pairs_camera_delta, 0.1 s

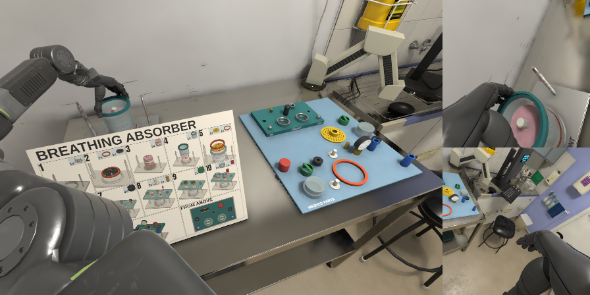R 537 88 9, 0 70 71, 66 -53 53, 96, tips 15 -12 123, 21 106 124, 4 106 125, -13 107 122, -28 104 102. L -379 -149 737, -2 70 71, -37 65 -66, 96, tips 15 17 120, 21 -109 122, 4 -108 125, -12 -105 123, -28 -103 103. Base. Head 41 45. Camera 552, 0 -70 -71

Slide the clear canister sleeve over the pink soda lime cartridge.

R: position x=+0 y=+0 z=+0 thumb thumb_x=+0 thumb_y=+0 thumb_z=+0 | L: position x=+0 y=-1 z=-1 thumb thumb_x=-4 thumb_y=-12 thumb_z=+2 index index_x=-2 index_y=+14 index_z=+4 middle middle_x=+1 middle_y=+10 middle_z=+1 ring ring_x=+1 ring_y=+6 ring_z=+1 little little_x=+0 little_y=+0 little_z=+0 | base forward=+0 left=+0 turn_left=+0.0
